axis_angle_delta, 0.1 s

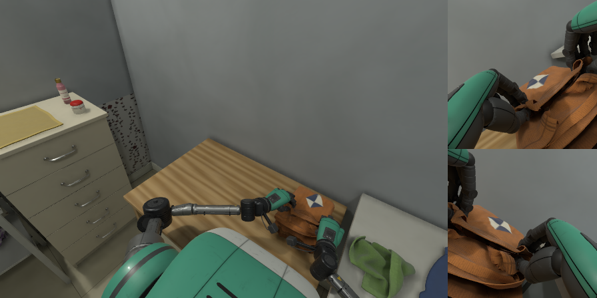R 637 -70 91, 61 11 -78, 78 7 62, 1, tips 16 43 122, 21 59 125, 4 59 124, -12 55 122, -27 57 110. L 642 59 93, 54 -33 -77, -75 23 -62, 0, tips 16 -42 123, 21 -56 125, 4 -55 124, -13 -52 122, -28 -54 109. Base. Camera 48 -37 812, 62 47 -63, 62 -79 3

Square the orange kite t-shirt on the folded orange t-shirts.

right position: -0.2 0.0 0.6; rotation: 0.41 -0.91 0.00 0.7; gripper: 0.0; thumb: 0.1 0.6 -0.2; index: 0.0 -0.6 -0.2; middle: 0.0 -0.2 -0.1; ring: 0.0 0.1 0.0; little: 0.0 0.0 0.0
left position: -0.2 0.0 0.7; rotation: -0.33 -0.83 -0.45 1.1; thumb: 0.1 -0.8 -0.3; index: 0.0 0.7 -0.3; middle: 0.0 0.3 -0.1; ring: 0.0 0.0 0.0; little: 0.1 0.1 0.0
base: 0.0 0.0 0.0
